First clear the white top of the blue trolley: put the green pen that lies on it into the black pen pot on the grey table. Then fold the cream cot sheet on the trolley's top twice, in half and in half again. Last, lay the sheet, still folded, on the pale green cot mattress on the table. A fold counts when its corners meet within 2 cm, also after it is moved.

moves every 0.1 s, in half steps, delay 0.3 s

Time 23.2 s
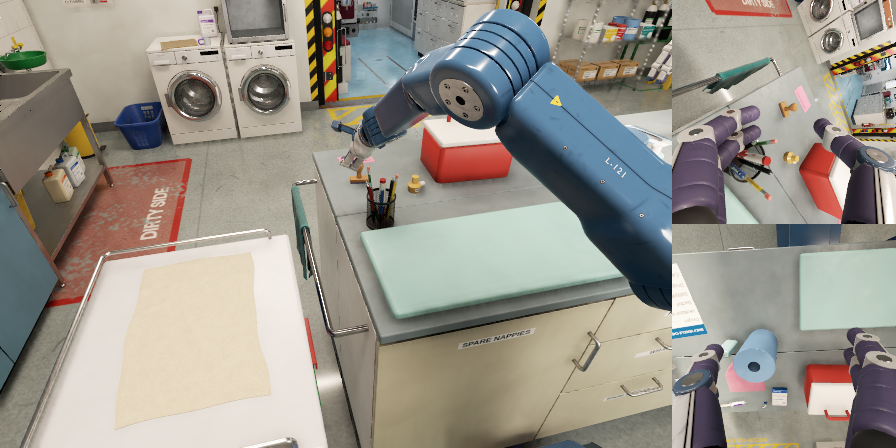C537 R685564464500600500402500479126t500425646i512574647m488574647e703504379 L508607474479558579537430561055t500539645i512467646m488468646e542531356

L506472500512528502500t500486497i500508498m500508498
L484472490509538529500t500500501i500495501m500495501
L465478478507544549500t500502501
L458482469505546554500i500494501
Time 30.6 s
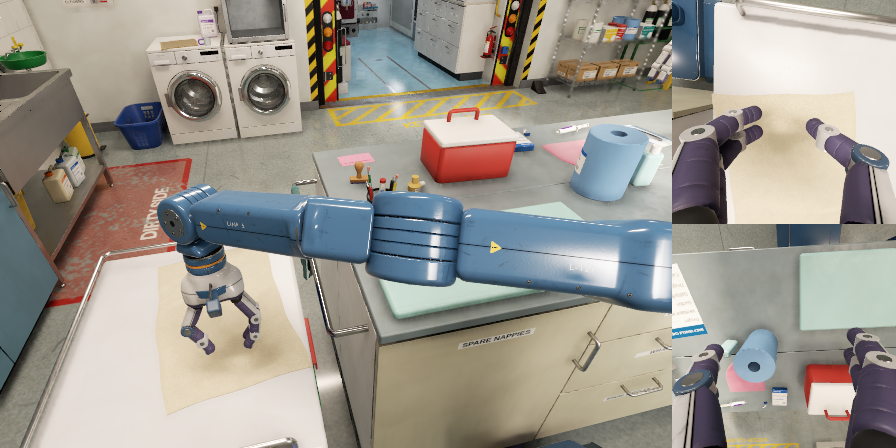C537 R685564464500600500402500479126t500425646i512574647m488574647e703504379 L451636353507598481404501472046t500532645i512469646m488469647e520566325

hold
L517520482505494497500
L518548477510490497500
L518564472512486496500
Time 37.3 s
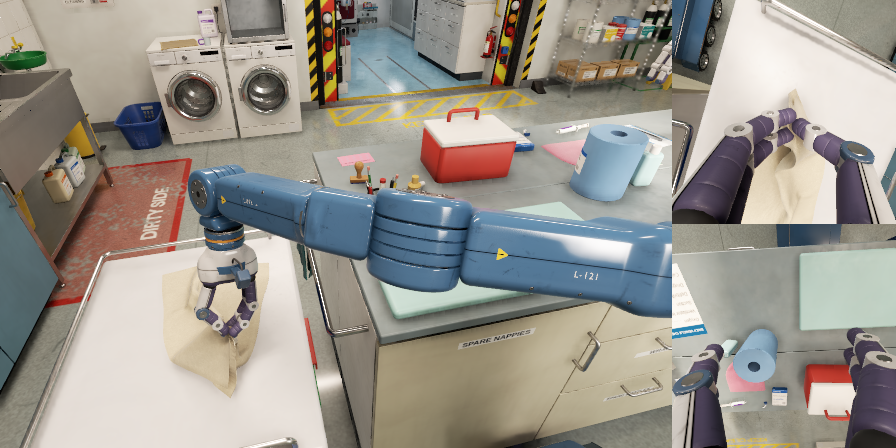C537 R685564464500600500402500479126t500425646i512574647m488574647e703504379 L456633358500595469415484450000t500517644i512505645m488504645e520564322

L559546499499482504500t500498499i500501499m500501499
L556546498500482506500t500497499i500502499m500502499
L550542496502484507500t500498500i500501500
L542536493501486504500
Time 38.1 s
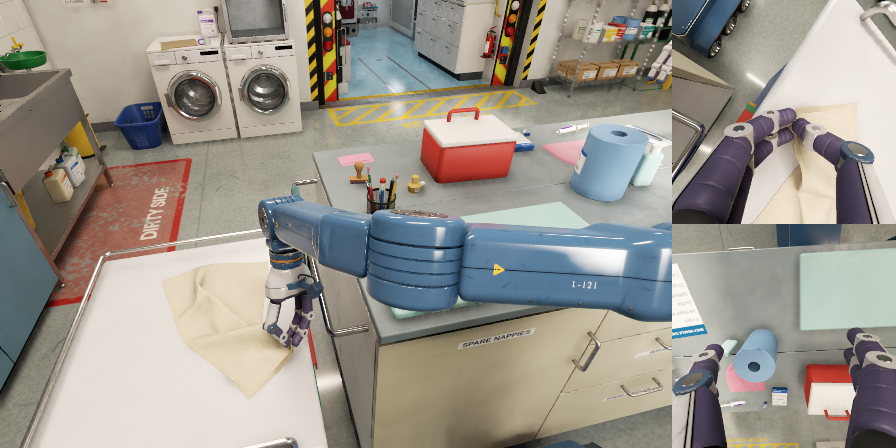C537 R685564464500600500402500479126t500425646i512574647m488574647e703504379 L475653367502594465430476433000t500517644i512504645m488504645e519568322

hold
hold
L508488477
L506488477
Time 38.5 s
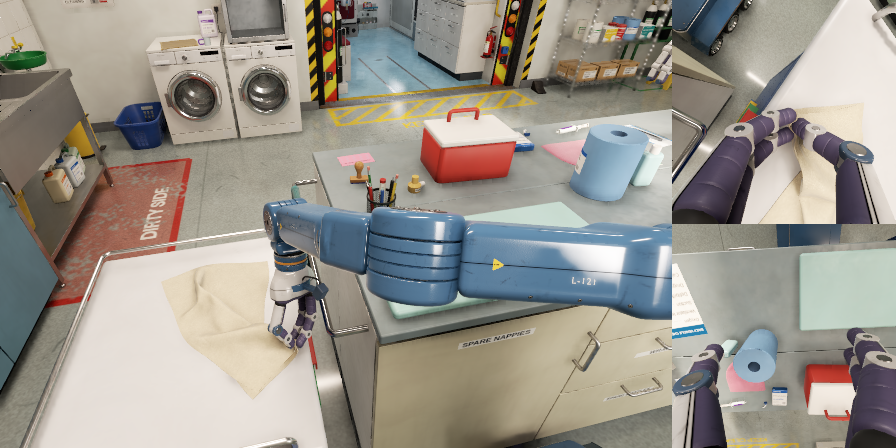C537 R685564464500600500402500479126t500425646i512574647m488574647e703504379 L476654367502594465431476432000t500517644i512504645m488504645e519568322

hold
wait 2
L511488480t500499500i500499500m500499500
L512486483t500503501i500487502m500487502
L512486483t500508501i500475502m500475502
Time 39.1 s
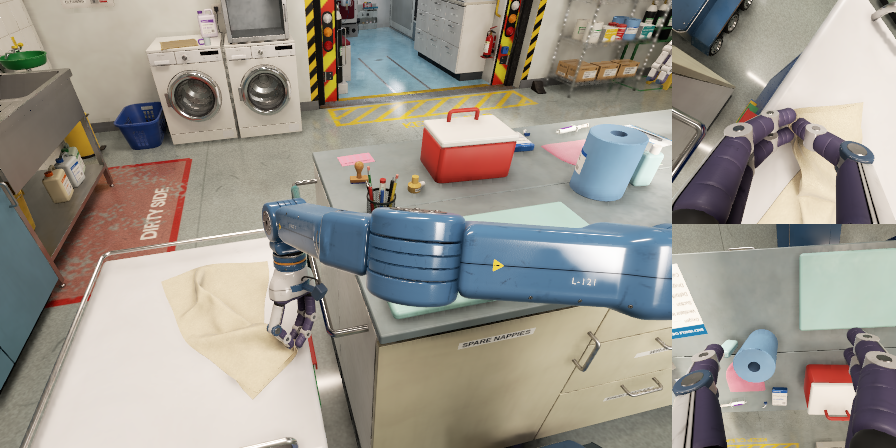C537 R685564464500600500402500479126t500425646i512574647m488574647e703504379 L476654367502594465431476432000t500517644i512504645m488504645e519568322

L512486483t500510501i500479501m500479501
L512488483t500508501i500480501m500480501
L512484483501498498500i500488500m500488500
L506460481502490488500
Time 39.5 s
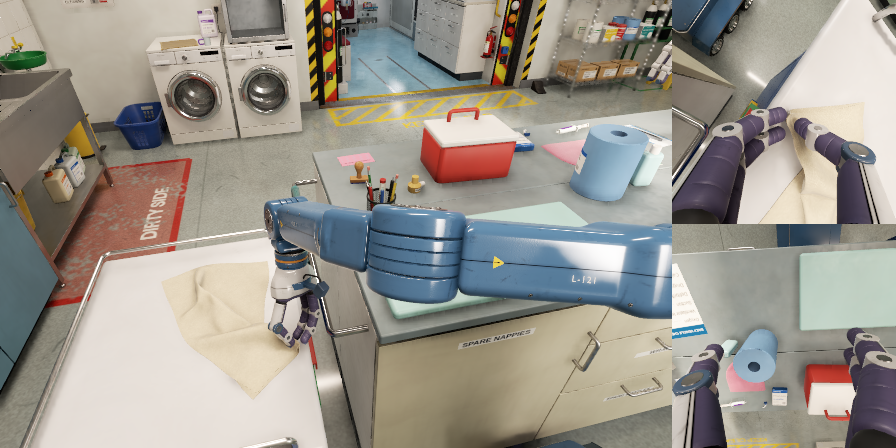C537 R685564464500600500402500479126t500425646i512574647m488574647e703504379 L477654368502594465431476432020t500523645i512486646m488486646e519567323

L499440478504480482500
L489446475502458494500
L483464469496436511500
L482476466494426523500
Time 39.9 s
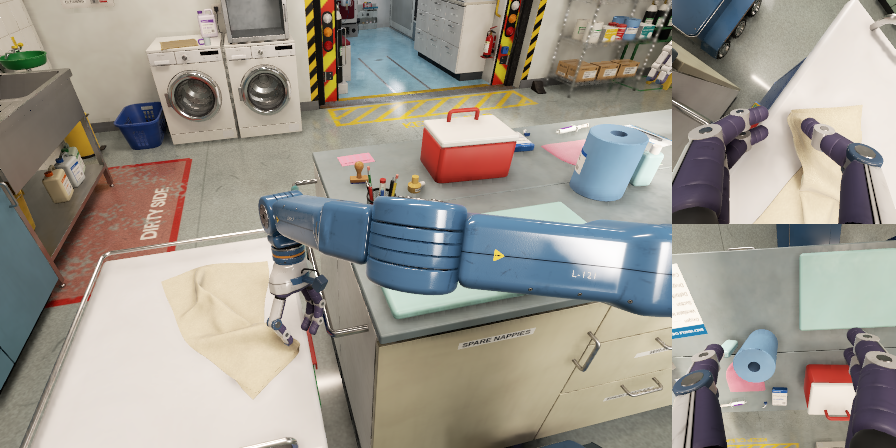C537 R685564464500600500402500479126t500425646i512574647m488574647e703504379 L477649369508594467433481428035t500527645i512475647m488475646e520565324

L481478468494422525500
L484480467494422525500
L486480468494420525500
L485480470494420525500
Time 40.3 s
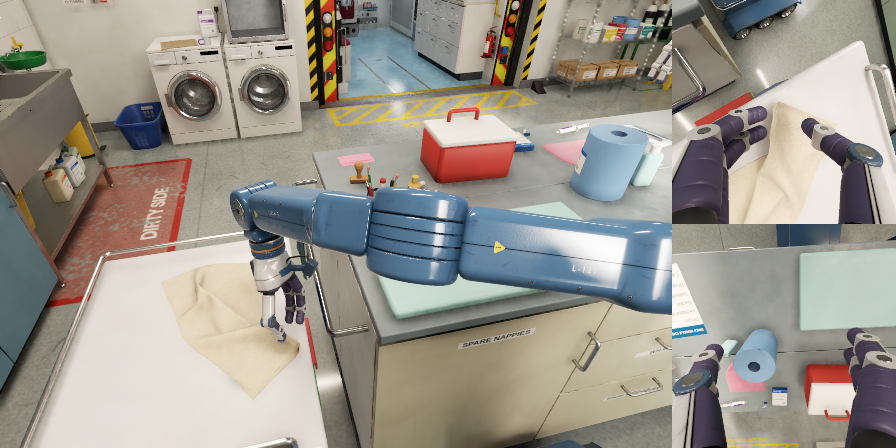C537 R685564464500600500402500479126t500425646i512574647m488574647e703504379 L472644367514595471474475407036t500527645i512474646m488474646e520564325

L485478470492422525500
L486480472490424522500
L487482475489428520500
L493484477490442516500
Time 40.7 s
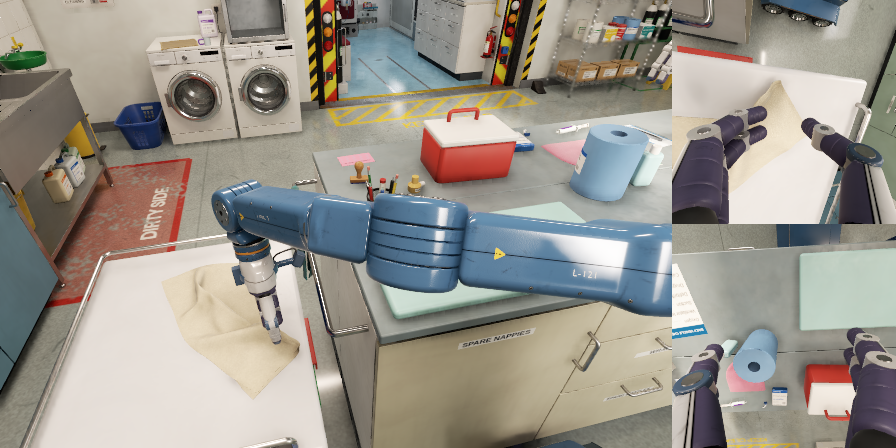C537 R685564464500600500402500479126t500425646i512574647m488574647e703504379 L466641364513596474535471411036t500527645i512474646m488474646e520565324

L500486481494460513500
L506490483497480508500
hold
hold
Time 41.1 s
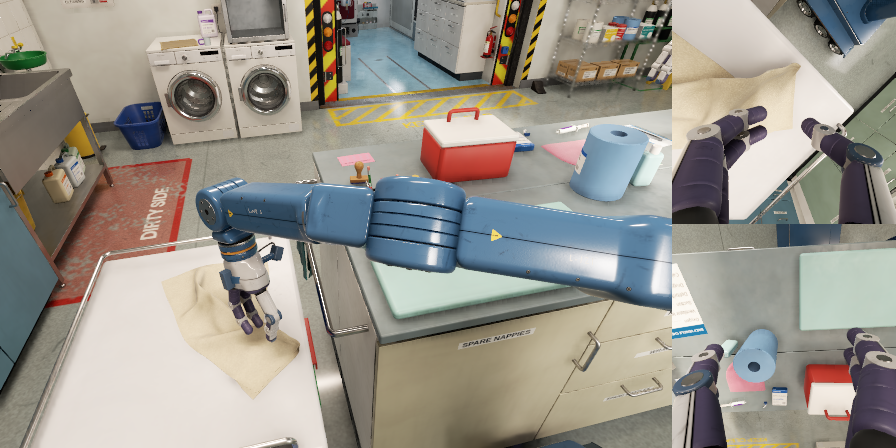C537 R685564464500600500402500479126t500425646i512574647m488574647e703504379 L462639361513596474575473439036t500527645i512474646m488474646e520563328

L511492485500500500500
hold
hold
hold
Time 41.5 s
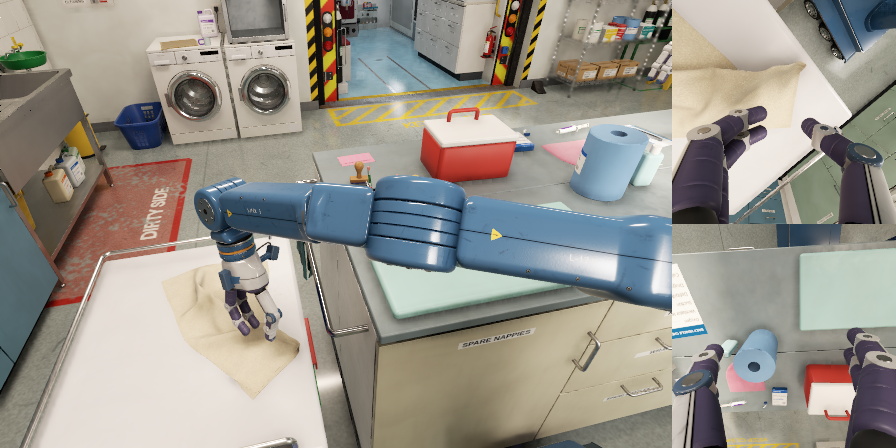C537 R685564464500600500402500479126t500425646i512574647m488574647e703504379 L461639361513596474578474444036t500527645i512474646m488474646e520563328

hold
L514516484508498496500t500497500i500502500m500502500
L516540484515498494500t500490497i500508498m500508498
L517548482515498494500t500496499i500503499m500503499
L516540484512498496500t500488497i500510498m500510498
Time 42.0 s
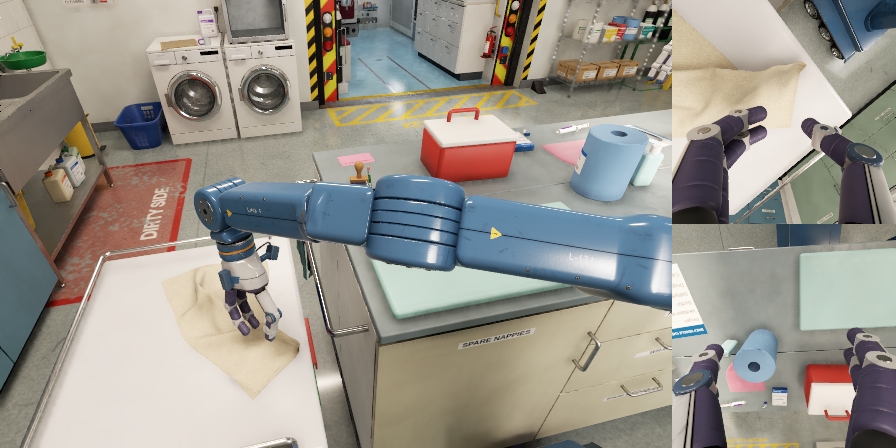C537 R685564464500600500402500479126t500425646i512574647m488574647e703504379 L461639361513596474578474444036t500527645i512474646m488474646e520563329

L515530486511498499500t500503501i500498501m500498501
L513520486
L513514486504498501500t500507502
L513512487503500503500
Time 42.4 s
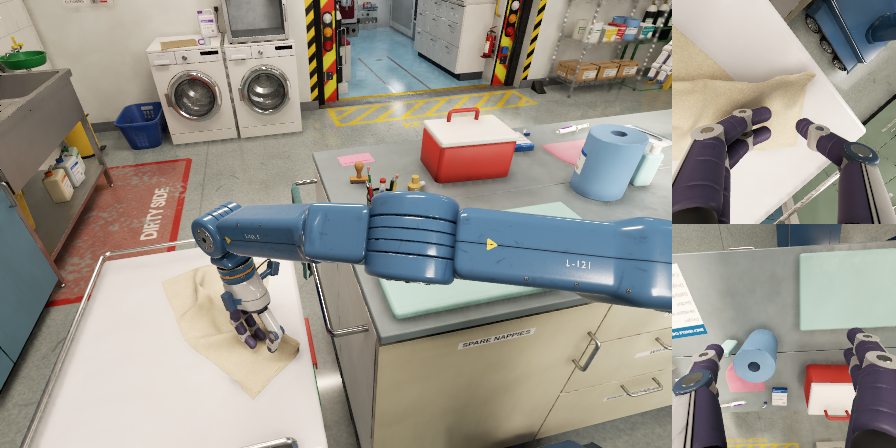C537 R685564464500600500402500479126t500425646i512574647m488574647e703504379 L462650361517597483578476442023t500520644i512480645m488479645e519567327

L508504496506500506500t500501501
L503496503508500509500
L499496508509500511500
L497496508509500511500m500496502
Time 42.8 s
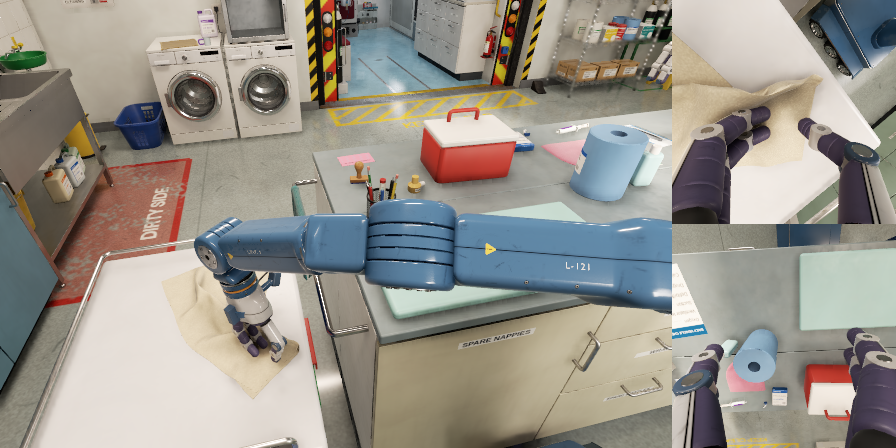C537 R685564464500600500402500479126t500425646i512574647m488574647e703504379 L462655361516598486578479442029t500524645i512478646m488478646e519569326

L499496508509500510500
L499496508509500511500i500498501m500495502
L500496506509500511500m500494503
L501496504508500509500m500493503
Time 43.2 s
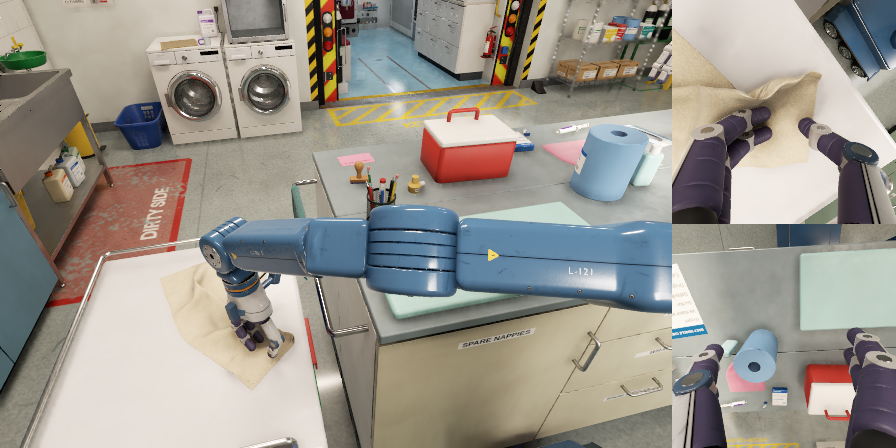C537 R685564464500600500402500479126t500425646i512574647m488574647e703504379 L460656365509599492580488441028t500524646i512478646m488480645e519570325

L505496497504500506500i500498501m500492503
hold
Lm500492503
Lm500492502
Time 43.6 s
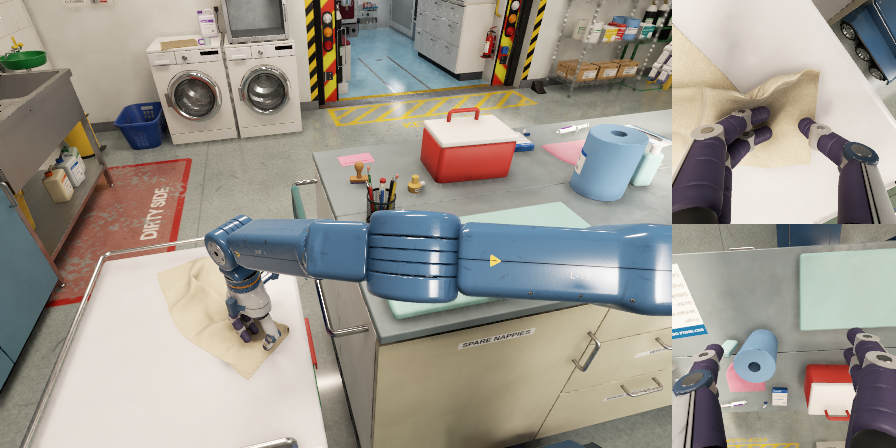C537 R685564464500600500402500479126t500425646i512574647m488574647e703504379 L456656370500600498580499440028t500524646i512477647m488480646e519569324

L512496483m500491502
hold
L513496479502498501500m500491502
L515498480503500503500
L515498482503500503500
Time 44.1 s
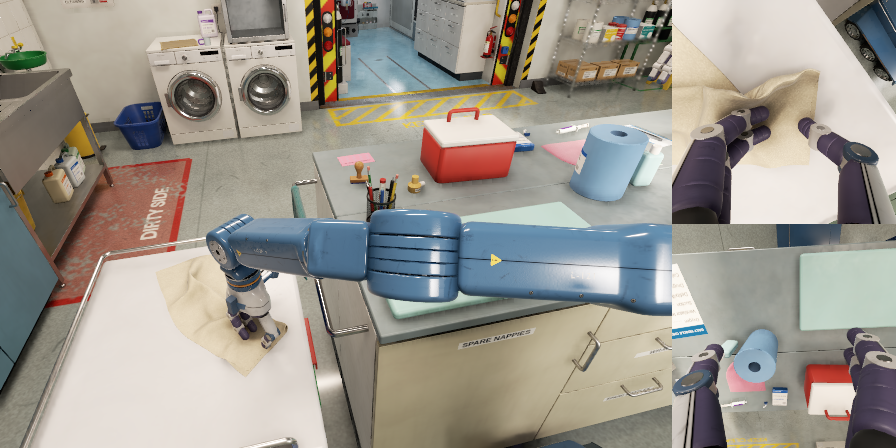C537 R685564464500600500402500479126t500425646i512574647m488574647e703504379 L456656371499600498580500440029t500524646i512476647m488478646e519570324

hold
Li500500499
Lt500501500
hold
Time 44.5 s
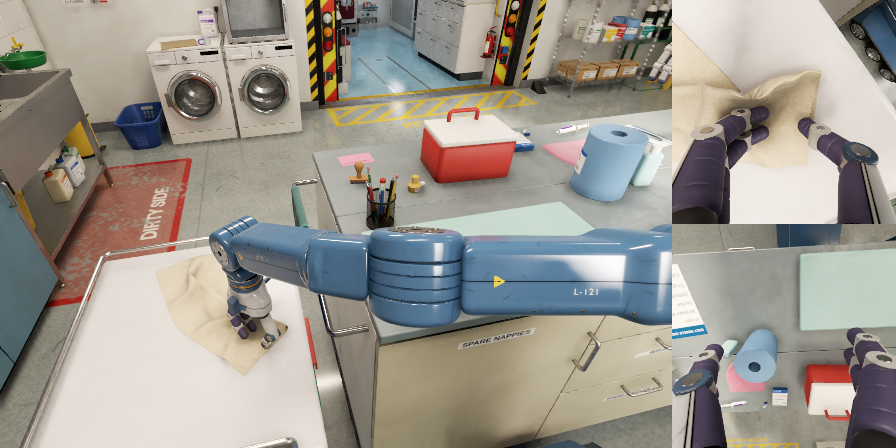C537 R685564464500600500402500479126t500425646i512574647m488574647e703504379 L456656371497600500580503440030t500523645i512476647m488476646e519572320

Li500501500m500494503
hold
Lt500496500i500504500m500501501
Li500504500m500505500
Lt500496500i500505500m500505500
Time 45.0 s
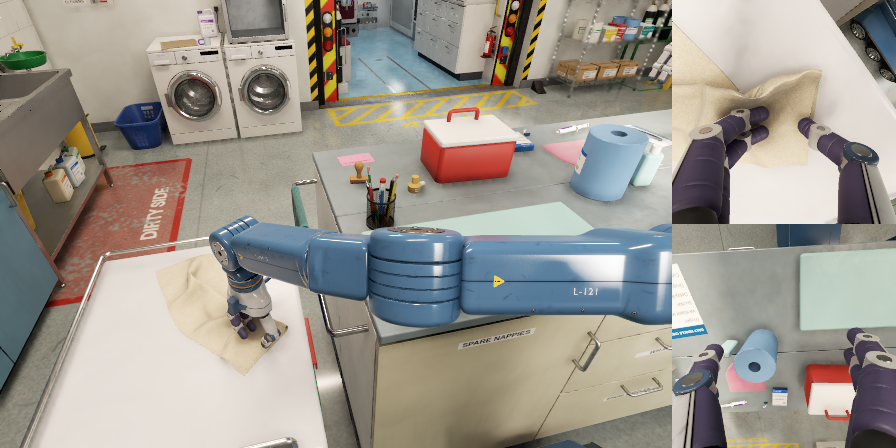C537 R685564464500600500402500479126t500425646i512574647m488574647e703504379 L456656371497600500580503440030t500523645i512476646m488476646e519572320

Lt500496500i500504500m500505500
Lt500496500i500504500m500504500
Lt500496500i500505500m500504500
Lt500496500
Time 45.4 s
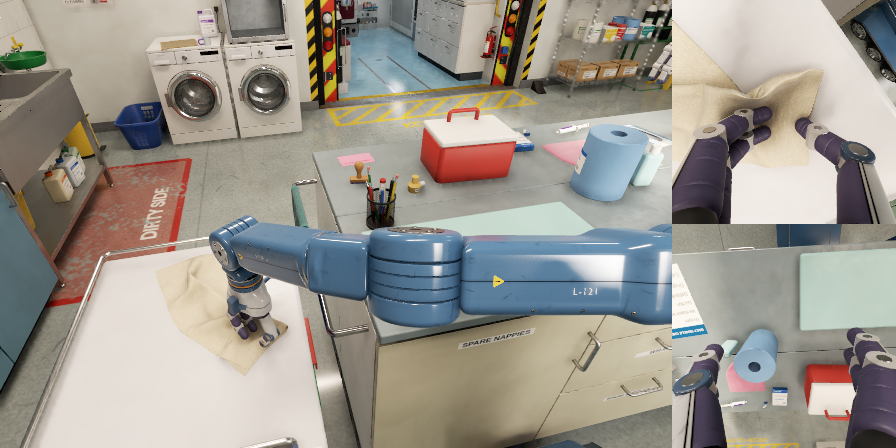C537 R685564464500600500402500479126t500425646i512574647m488574647e703504379 L456656371497600500580503440023t500520645i512480646m488480646e519572320

Lt500496501i500505500m500503501
Li500505500m500503501
Lt500496500
Lt500495500i500505500m500503501
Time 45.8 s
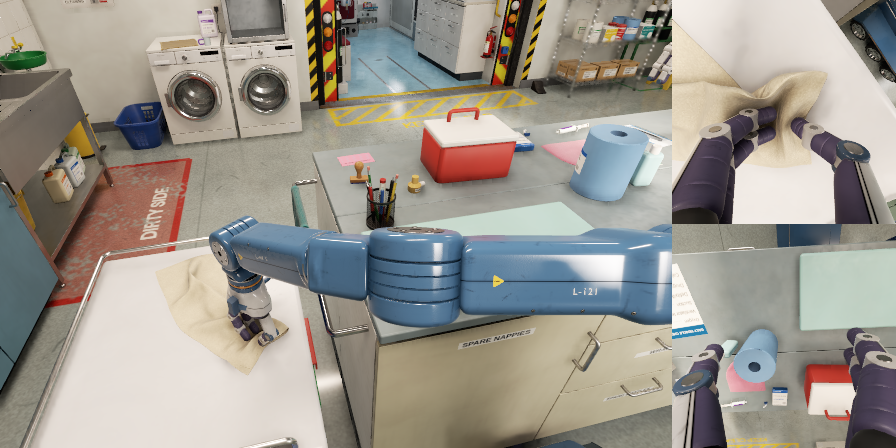C537 R685564464500600500402500479126t500425646i512574647m488574647e703504379 L456657371497600500580503440013t500515645i512485646m488484646e519572320

Li500505500m500503501
Lt500496500i500505500m500503501
Lt500496500i500505500m500503501
Lt500495500i500505500m500504501
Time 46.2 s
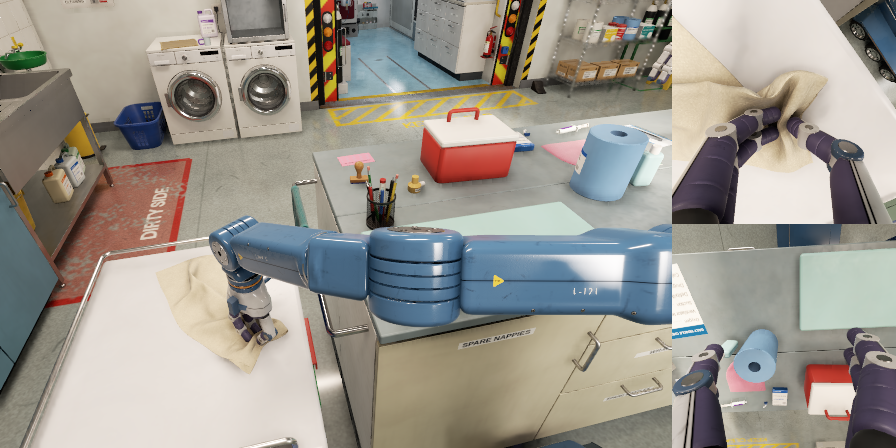C537 R685564464500600500402500479126t500425646i512574647m488574647e703504379 L456657371497600500580502440005t500511645i512489647m488488646e519572320

Lt500495500i500506500
Lt500500499i500507499m500499500
Lt500493497i500506497m500504498
Lt500483492i500514493m500512495
Lt500475486i500519490m500519492
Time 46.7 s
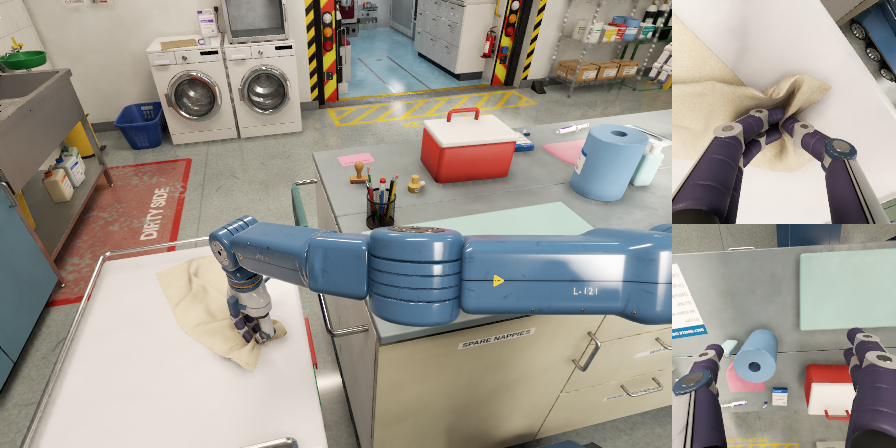C537 R685564464500600500402500479126t500425646i512574647m488574647e703504379 L456656371497600500580503440000t500507646i512493648m488491647e519572320

Lt500473484i500522489m500520491
hold
hold
hold
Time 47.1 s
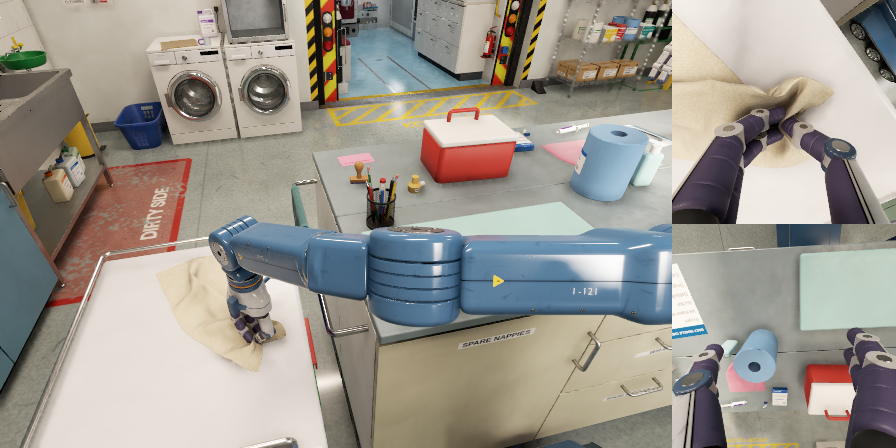C537 R685564464500600500402500479126t500425646i512574647m488574647e703504379 L456656371497600500580502440000t500506646i512494647m488493646e519572320

L510468482495500496500
L506436487487500494500
L503408497488504498500
L504398501490510503500
L501392496494514506500
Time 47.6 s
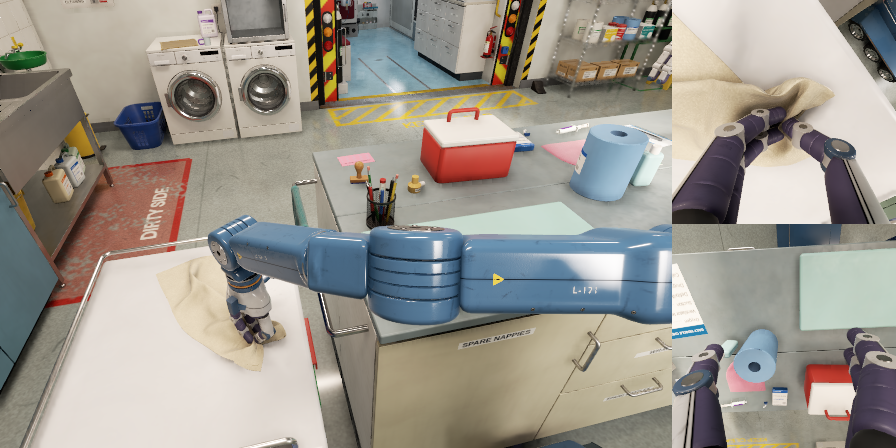C537 R685564464500600500402500479126t500425646i512574647m488574647e703505379 L456655370498600499580501440000t500506646i512494647m488494646e519571321

L500394494496520507500
L496398492496526507500
L496400494495528509500
L498398499494530513500
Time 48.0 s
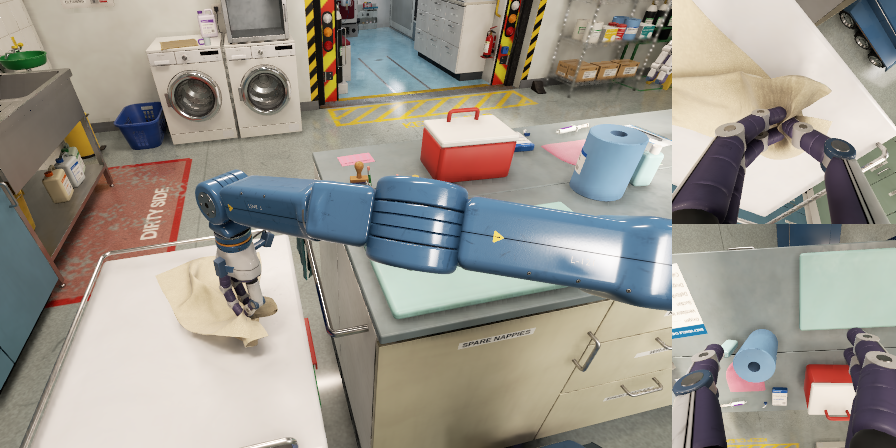C537 R685564465500600500402500479126t500425646i512574647m488574647e703504379 L453636373497600492576497435000t500506646i512494647m488494646e520561327

L501400498491528514500
L503400492491530514500
L505402485489530513500
L508402471486528510500
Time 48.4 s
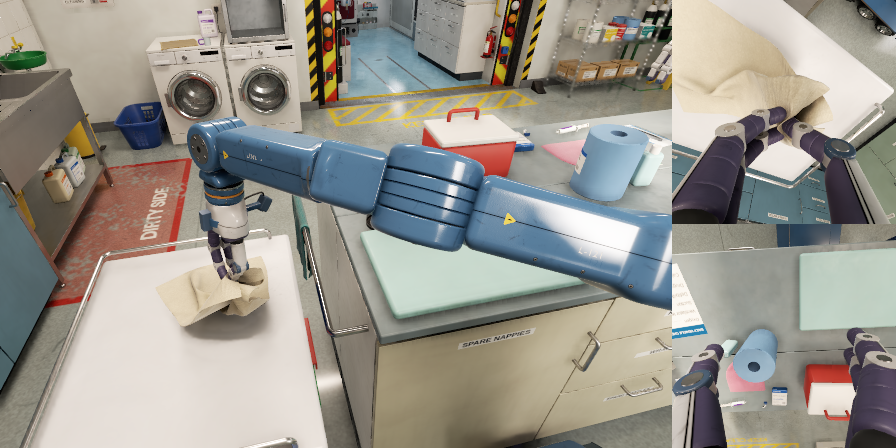C537 R685564464500600500402500479126t500425646i512574647m488574647e703504379 L450615375488599490562499421000t500506646i512494647m488494646e523553328

L513406462484528503500
L519412456482526498500
L522410453480526497500
L524412449477522499500
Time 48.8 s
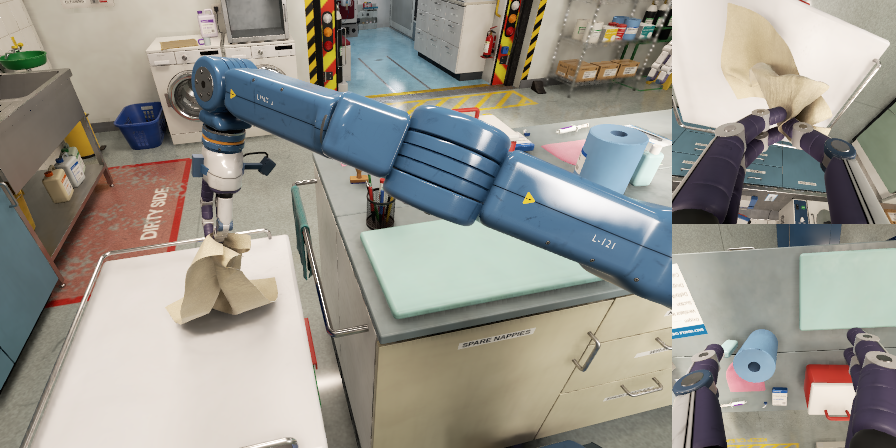C537 R685564464500600500402500479126t500425646i512574647m488574647e703504379 L449591374476596485540496409000t500506646i512494647m488494646e527543328

L526420441475516498500
L531442428473508493500
L533466414471500486500
L529494415474496483500
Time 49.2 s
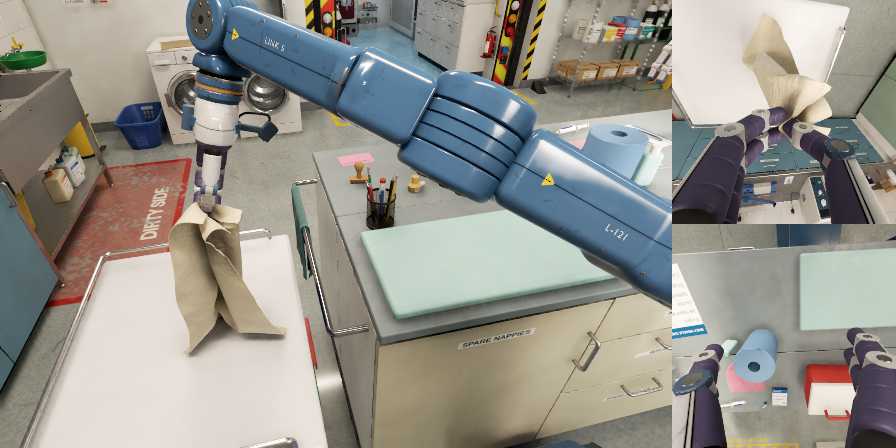C537 R685564464500600500402500479126t500425646i512574647m488574647e703504379 L451574367474594477524483404000t500506646i512494647m488494646e530538328

L524510428482494483500
L518512453489494490500
hold
hold
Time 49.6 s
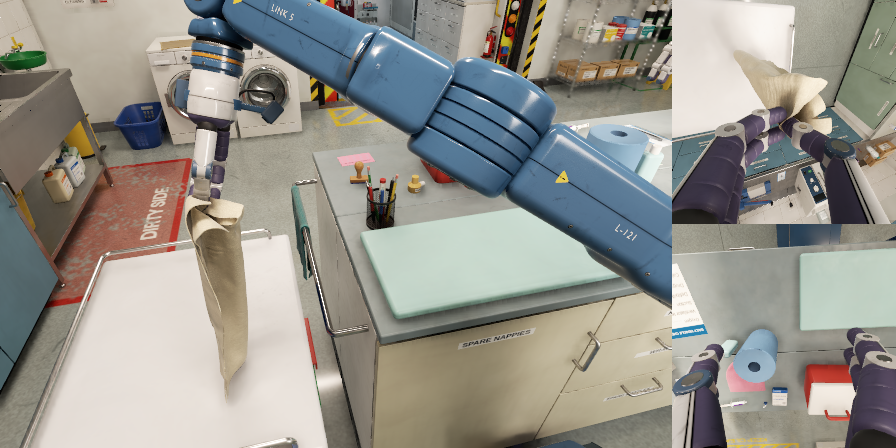C537 R685564464500600500402500479126t500425646i512574647m488574647e703504379 L456565353480590460519464409000t500506646i512494647m488494646e531536325

hold
L510502489
hold
L508502488501500498500
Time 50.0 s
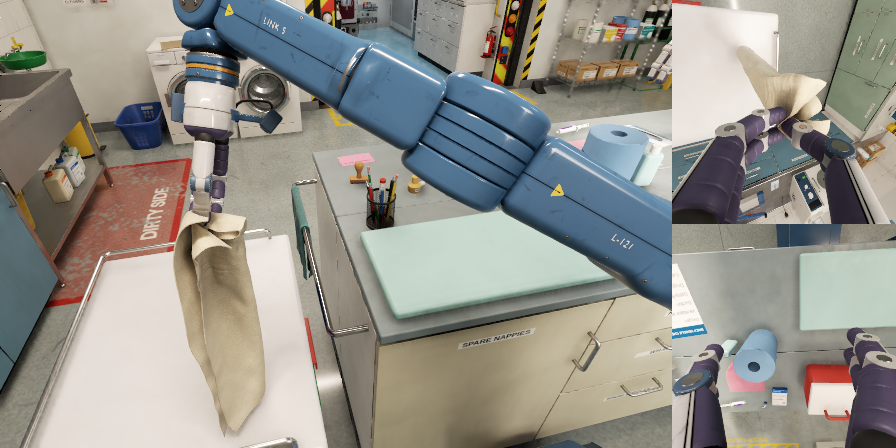C537 R685564464500600500402500479126t500425646i512574647m488574647e703504379 L458567348485589456519459411000t500506646i512494647m488494646e530538323

hold
hold
hold
hold
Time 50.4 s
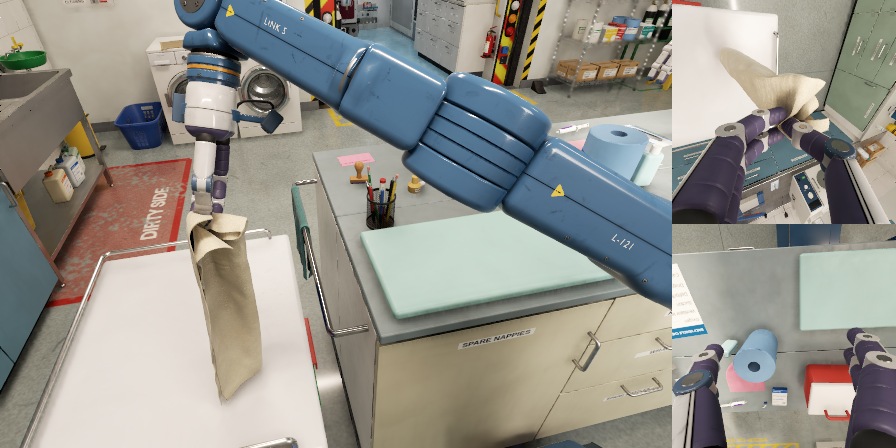C537 R685564464500600500402500479126t500425646i512574647m488574647e703504379 L458567348486589456519459411000t500506646i512494647m488494646e530538323

hold
hold
hold
hold
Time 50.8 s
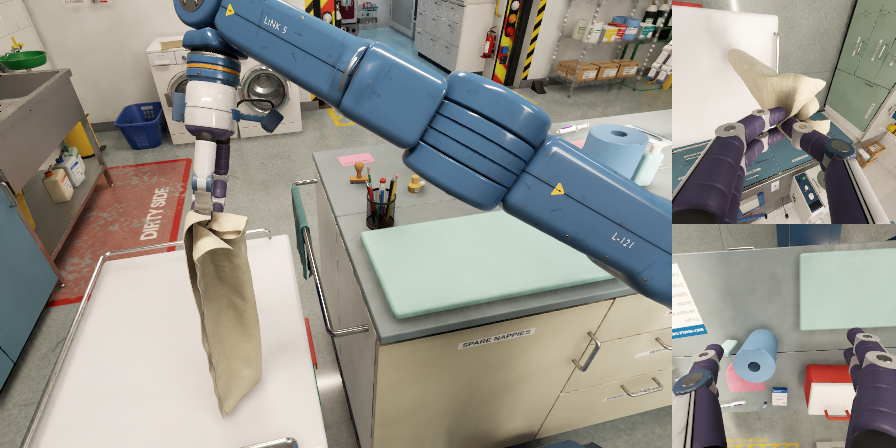C537 R685564464500600500402500479126t500425646i512574647m488574647e703504379 L458567348486589456519459411000t500506646i512494647m488494646e530538323

hold
hold
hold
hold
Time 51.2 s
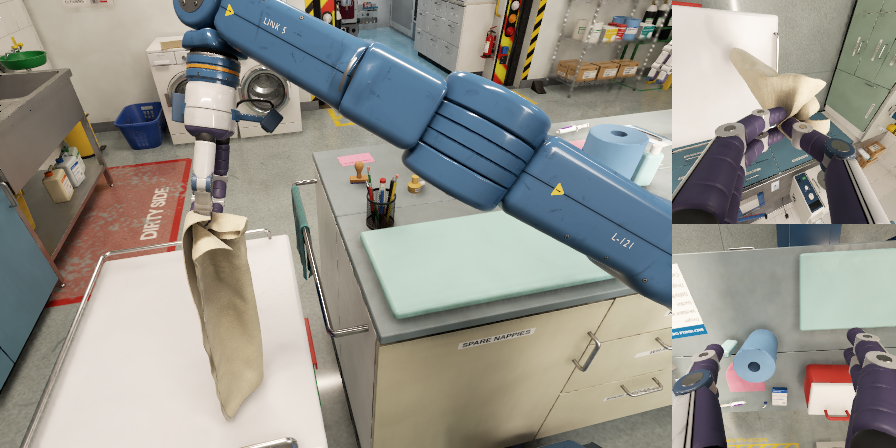C537 R685564464500600500402500479126t500425646i512574647m488574647e703504379 L458567348486589456519459411000t500506646i512494647m488494646e530538323

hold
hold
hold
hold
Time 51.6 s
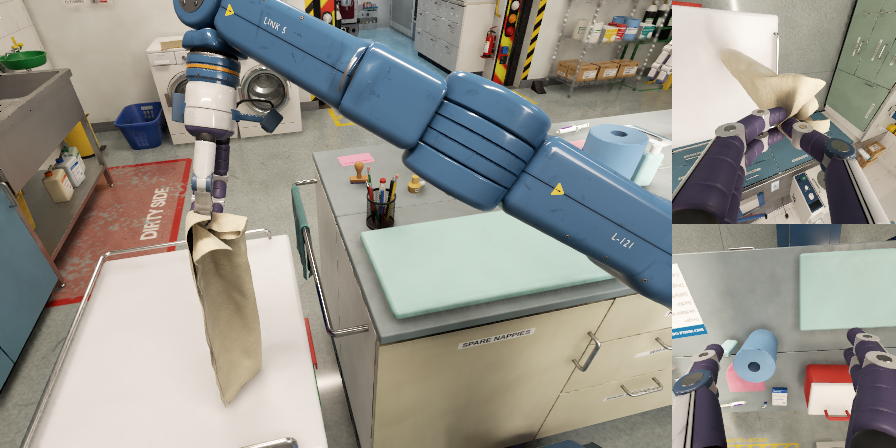C537 R685564464500600500402500479126t500425646i512574647m488574647e703504379 L458567348486589456519459411000t500506646i512494647m488494646e530538323

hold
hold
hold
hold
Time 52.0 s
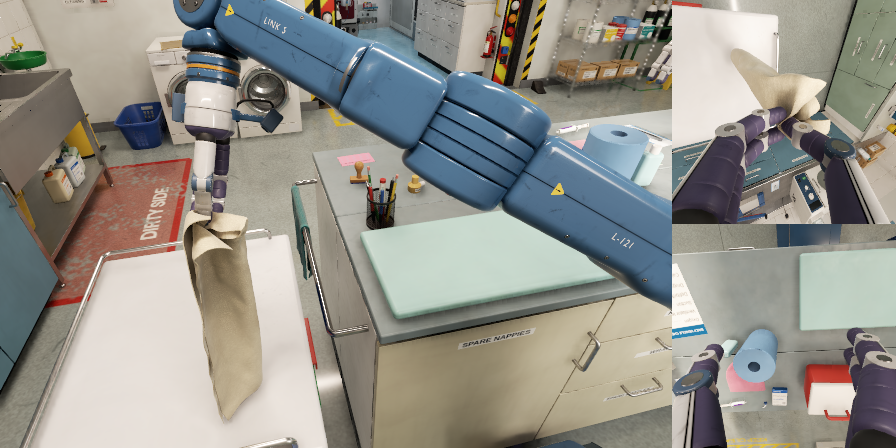C537 R685564464500600500402500479126t500425646i512574647m488574647e703504379 L458567348486589456519459411000t500506646i512494647m488494646e530538323

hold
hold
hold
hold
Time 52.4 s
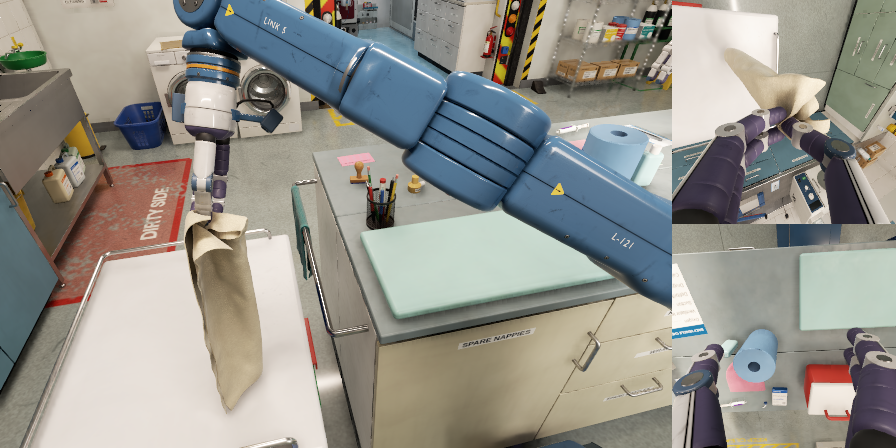C537 R685564464500600500402500479126t500425646i512574647m488574647e703504379 L458567348486589456519459411000t500506646i512494647m488494646e530538323

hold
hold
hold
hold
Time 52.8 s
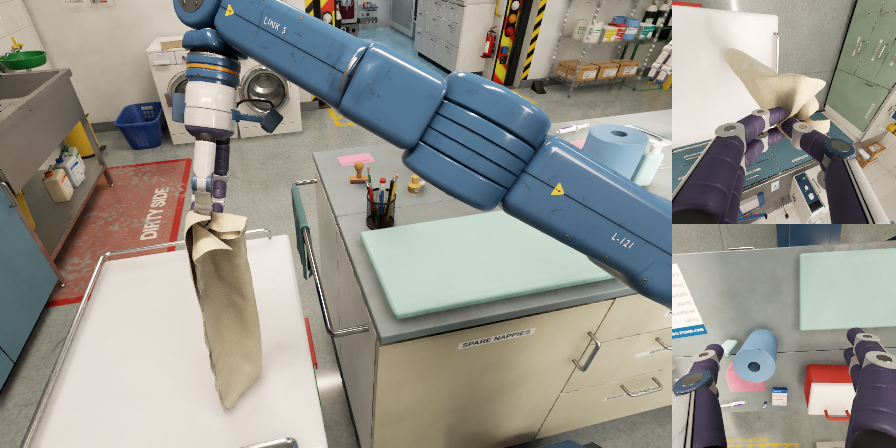C537 R685564464500600500402500479126t500425646i512574647m488574647e703504379 L458567348486589456519459411000t500506646i512494647m488494646e530538323

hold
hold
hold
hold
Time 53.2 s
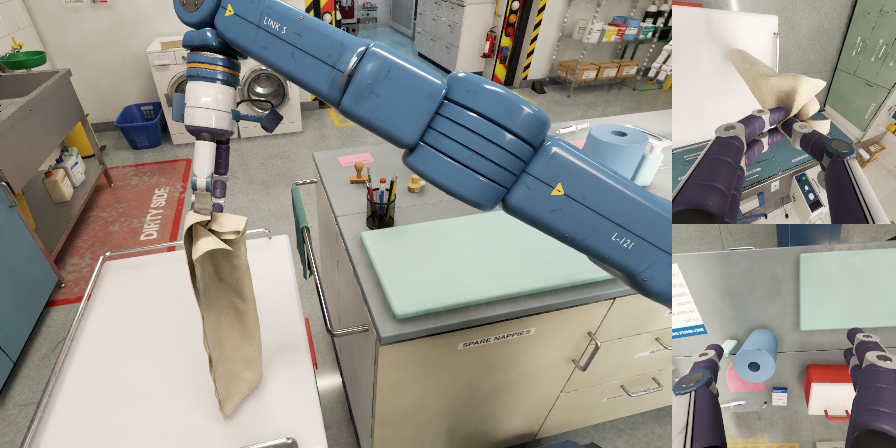C537 R685564464500600500402500479126t500425646i512574647m488574647e703504379 L458567348486589456519459411000t500506646i512494647m488494646e530538323

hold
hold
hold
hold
